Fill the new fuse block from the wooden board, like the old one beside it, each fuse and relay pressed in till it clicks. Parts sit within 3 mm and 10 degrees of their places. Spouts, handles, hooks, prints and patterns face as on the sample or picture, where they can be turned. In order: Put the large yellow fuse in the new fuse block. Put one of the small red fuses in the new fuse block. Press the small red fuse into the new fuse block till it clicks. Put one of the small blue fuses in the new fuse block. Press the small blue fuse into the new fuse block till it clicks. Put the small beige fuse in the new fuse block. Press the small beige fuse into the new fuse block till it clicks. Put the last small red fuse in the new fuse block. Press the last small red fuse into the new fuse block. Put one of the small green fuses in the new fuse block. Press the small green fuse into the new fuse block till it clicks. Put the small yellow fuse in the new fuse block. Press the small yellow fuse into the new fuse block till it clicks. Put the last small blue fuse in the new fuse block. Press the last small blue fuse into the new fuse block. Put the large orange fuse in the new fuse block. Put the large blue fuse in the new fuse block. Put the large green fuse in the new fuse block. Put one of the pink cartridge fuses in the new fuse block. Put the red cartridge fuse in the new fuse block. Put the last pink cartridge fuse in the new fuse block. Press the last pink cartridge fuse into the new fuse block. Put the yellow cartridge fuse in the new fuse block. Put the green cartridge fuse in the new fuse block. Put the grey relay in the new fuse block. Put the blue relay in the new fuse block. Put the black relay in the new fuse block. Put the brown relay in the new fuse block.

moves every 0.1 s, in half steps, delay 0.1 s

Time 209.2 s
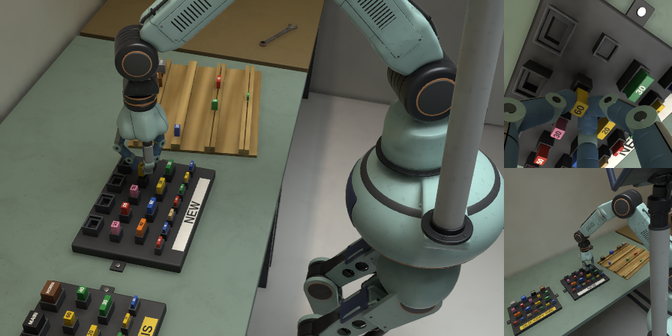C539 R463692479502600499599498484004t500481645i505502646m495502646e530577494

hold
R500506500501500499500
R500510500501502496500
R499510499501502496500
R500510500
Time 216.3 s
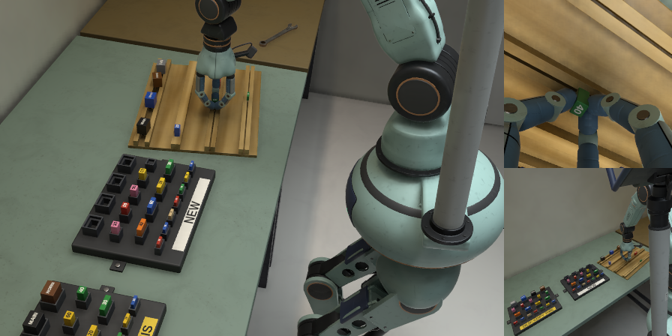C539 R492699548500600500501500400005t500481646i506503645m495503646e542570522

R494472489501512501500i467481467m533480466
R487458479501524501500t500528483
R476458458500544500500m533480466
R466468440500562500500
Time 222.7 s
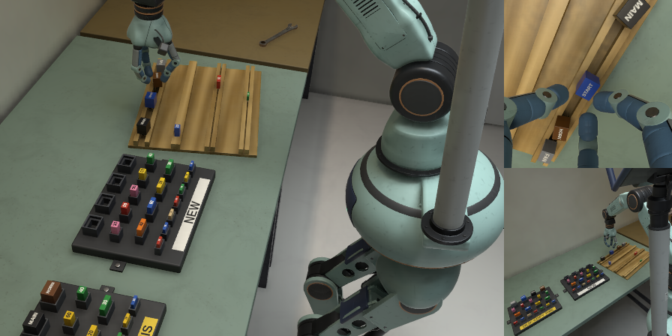C539 R455683553499600500400499505021t500472646i512507647m488507647e528583526

R491502608503492500500
R491504608503494500500
R491514599500494500500
R492528584
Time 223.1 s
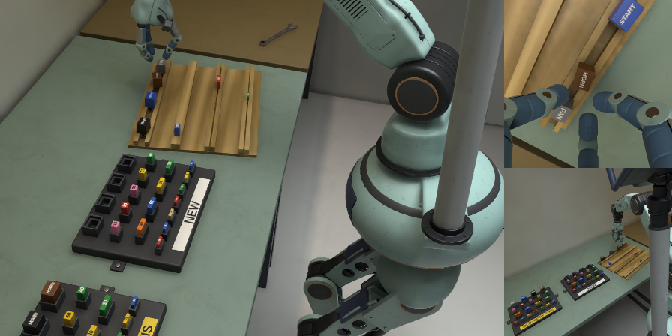C539 R453684577500600500400500499021t500472646i512507647m488507647e524594538

R496542554501498501500
R498546523
R499532504
R499516499
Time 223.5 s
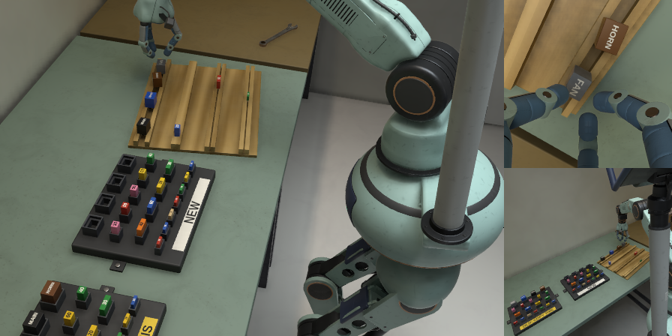C539 R452692587500600500400500498021t500472646i512507647m488507647e522602543

hold
R500502500
hold
hold
Rt500489500
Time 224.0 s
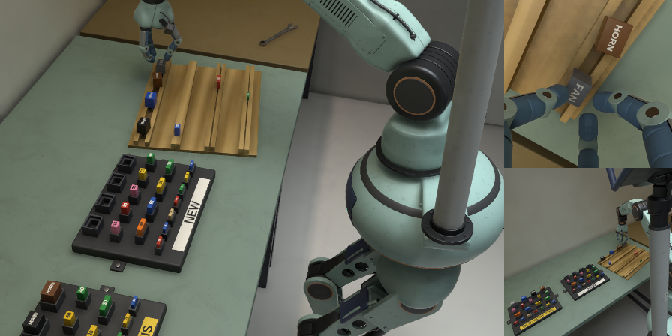C539 R452694587499600500400499498021t500472646i512507647m488507647e522602543

hold
hold
hold
hold
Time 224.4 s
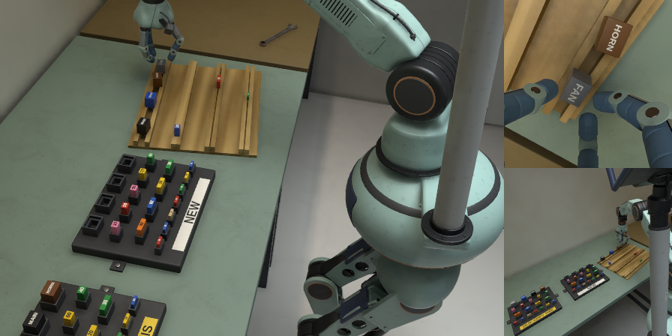C539 R452694587499600500400499498029t500461646i512507647m488507647e522602543

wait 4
R500506500
R500512500
R500520500
R500524500
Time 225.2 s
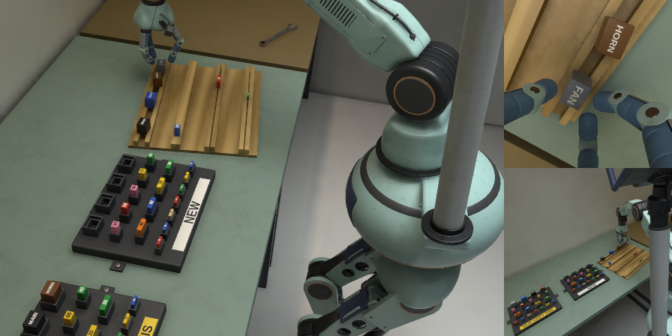C539 R452695587499600500400499498029t500461646i512507647m488507647e521602543

R500520500
R499510499
R499504499
hold
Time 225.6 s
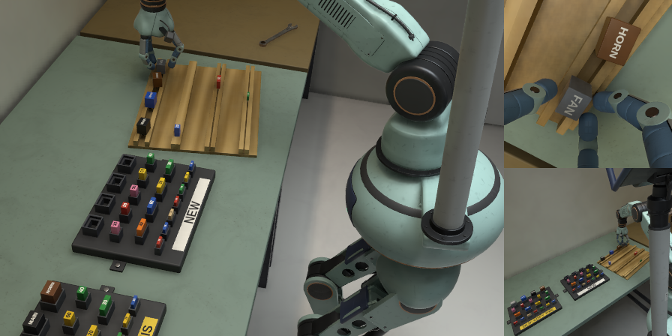C539 R452699587499600500400499498029t500461646i512507647m488507647e521604543

hold
Rt500504500i495497500m504497500
hold
Rt500504500i495497500m504497500
Rt500504500i495497499m505497500
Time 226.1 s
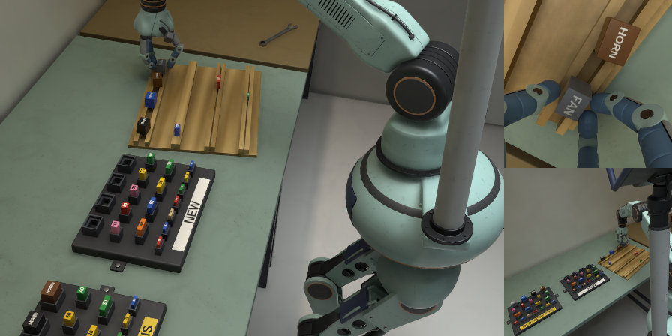C539 R452699587499600500400499498020t500465646i508505647m491505647e521604543

Rt500504500m505498500
Rt500504501i497498500m505498500
Rt500501500i498499499m502499499
R500498500t500512496i484491489m516491489
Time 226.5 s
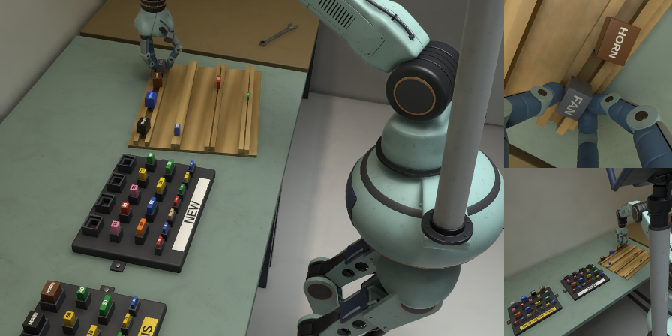C539 R452699587499600500400499498016t500468647i507504648m493504648e521604543

R500494500t500524490i471484475m528484475
R500486500t500531484i464480463m536480463
R500464494i465481465
R500444480t500530485i465481465
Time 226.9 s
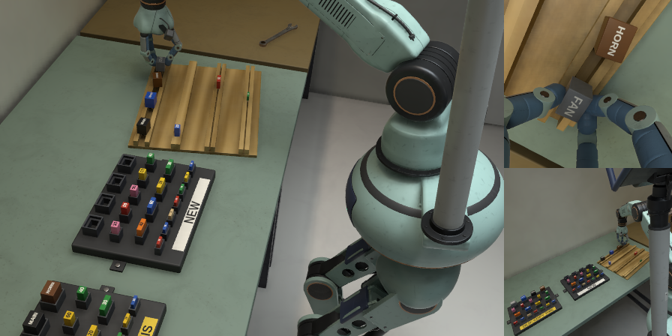C539 R452696587499600500400499498011t500470646i505502646m495502646e521603543

R496446446500502500500
R491456414i465480465m535480465
R489476398500504500500
R489492393500506500500
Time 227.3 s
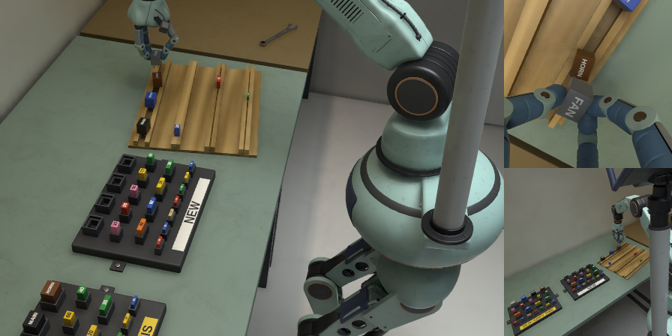C539 R450685570499600501400499500011t500471645i504502646m495502646e524591533

R491498391499504499500
R491500391499504499500
R489500390500506500500
R489500387499504501500
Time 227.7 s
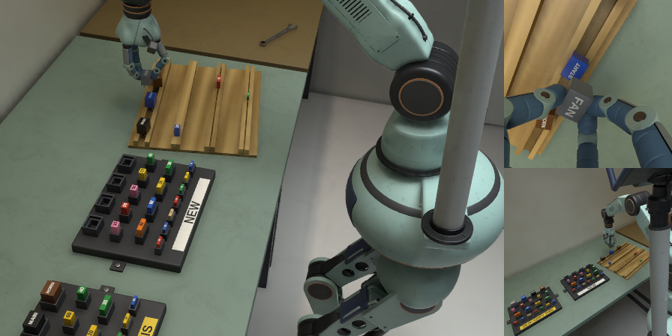C539 R448685546499600501400499504011t500471645i504502646m495502646e524586521

R491500388497504500500
R489500393499506499500
R489500390
R489500390499504501500
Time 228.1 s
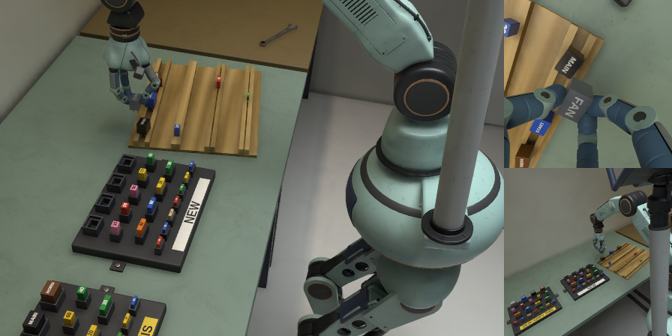C539 R446685524499600501400499507011t500471645i504502646m495502646e524584513

R489500390499506501500
R489500390
R489500390499504501500
R488500389499504501500
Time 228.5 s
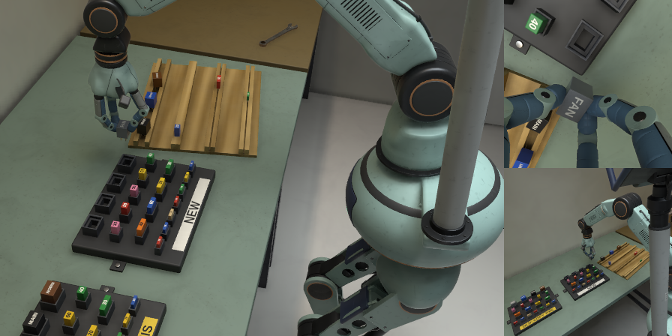C539 R444685499498600500401498510011t500471645i504502646m495502646e523583503

R489500393499504501500
R489500393497506500500
R489498390
R489502390500504500500
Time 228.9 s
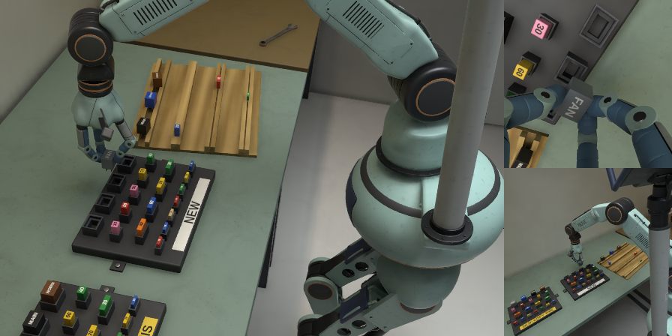C539 R442685472498600500401498514011t500471645i504502646m495502646e521587490

R489504396
R491506403499502501500
R493512424499502501500
R495518448
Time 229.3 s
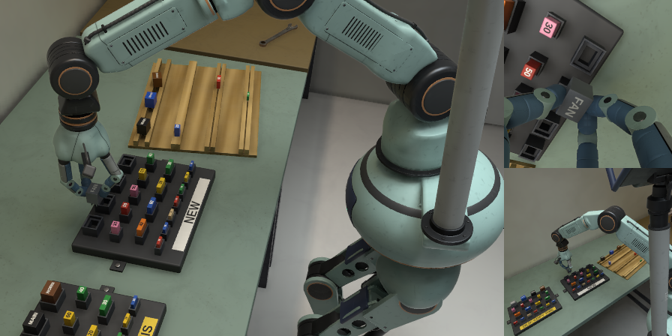C539 R440686453497600500401497516011t500471645i504502646m495502646e519592481

R497516475
R500510494
R500504500
hold
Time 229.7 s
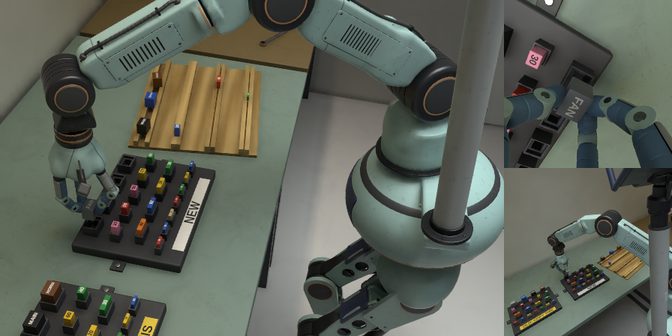C539 R439689448497600500401497516011t500471645i504502646m495502646e517596478

hold
hold
R500510503499500499500
R500522503
R499522501
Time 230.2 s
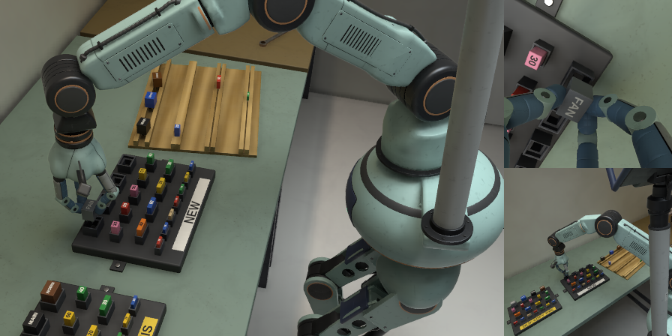C539 R439691448498600499401498517011t500471645i504502646m495502646e516597478

R500516500
R501514501
R500516500
R500520500501502499500
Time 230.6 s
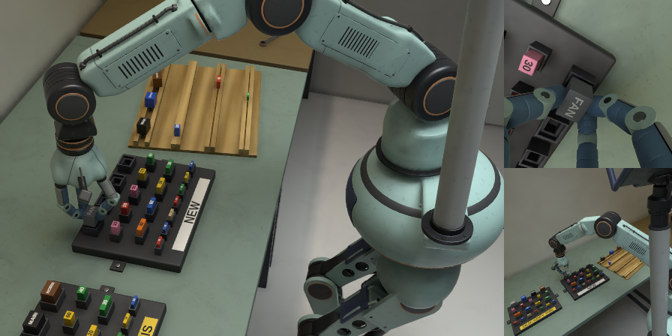C539 R439694448498600499401498516011t500471645i504502646m495502646e516598478

R500524500
R500528500500500500500
R500532500
R500532500
